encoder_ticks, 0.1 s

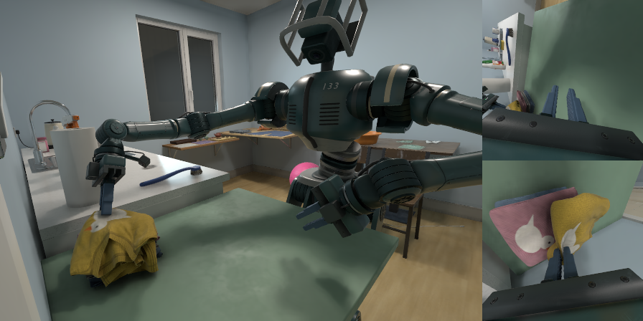R joints 77 25 -65 41 93 -68 7, 697 -196 959, 32 48 -81, -11 87 47, 6. L joints 51 68 -70 117 -66 47 -149, 371 135 920, 1 -79 -62, -6 61 -79, 18. Torso joints 403. Base. Camera 809 397 1182, -66 -71 -23, -72 69 -5
2919,2331,1313,2512,3104,1273,2124,6,2624,2817,1253,3382,1299,2588,355,18,403,0,0,2048

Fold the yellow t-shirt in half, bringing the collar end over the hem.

2917,2333,1315,2508,3104,1273,2119,7,2624,2817,1253,3382,1299,2588,355,18,403,0,0,2048
